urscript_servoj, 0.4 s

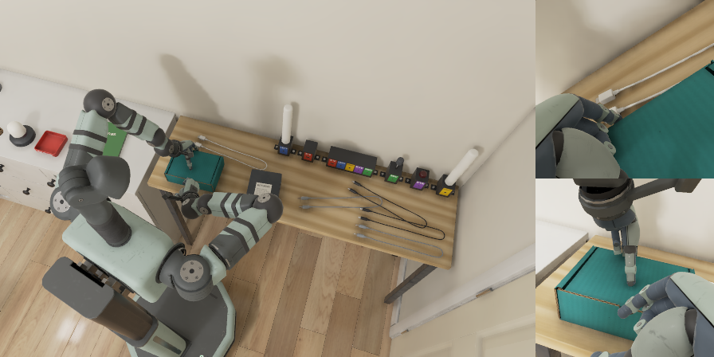R joints 85 16 61 123 15 56 -14, 362 113 94, -8 64 -77, 99 13 0, 25, tips 13 13 105, 13 66 106, 6 37 63, -8 34 55. L joints 118 19 22 112 21 24 17, 507 165 65, -3 -32 -95, -92 -37 15, 60, tips 13 10 103, 13 -89 104, 5 -36 62, -8 -34 56. Torso joints 764. Base. Camera -71 -525 1495, 40 24 -88, 52 -86 0
servoj([1.4858, 0.2749, 1.0701, 2.1439, 0.2668, 0.9788, -0.2429]) # right
rq_move(174) # right
set_thumb([0.013, 0.013, 0.105]) # right
set_index([0.013, 0.066, 0.106]) # right
set_middle([0.006, 0.037, 0.063]) # right
set_ring([-0.008, 0.034, 0.055]) # right
servoj([2.0555, 0.3390, 0.3883, 1.9492, 0.3597, 0.4195, 0.3015]) # left
rq_move(66) # left
set_thumb([0.013, 0.010, 0.103]) # left
set_index([0.013, -0.089, 0.104]) # left
set_middle([0.005, -0.036, 0.062]) # left
set_ring([-0.008, -0.034, 0.056]) # left
set_torso([0.764])
set_base([0.000, 0.000, 0.0000])

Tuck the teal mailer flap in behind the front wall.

servoj([1.4509, 0.5546, 1.1197, 2.2698, 0.3270, 0.8904, 0.0649]) # right
rq_move(210) # right
set_thumb([0.013, 0.020, 0.105]) # right
set_index([0.013, 0.057, 0.106]) # right
set_middle([0.005, 0.037, 0.063]) # right
servoj([2.1665, 0.4957, 0.3525, 1.9435, 0.2839, 0.1828, 0.2176]) # left
rq_move(127) # left
set_thumb([0.012, -0.002, 0.105]) # left
set_index([0.013, -0.073, 0.105]) # left
set_middle([0.006, -0.036, 0.063]) # left
set_base([0.000, 0.000, 0.0002])
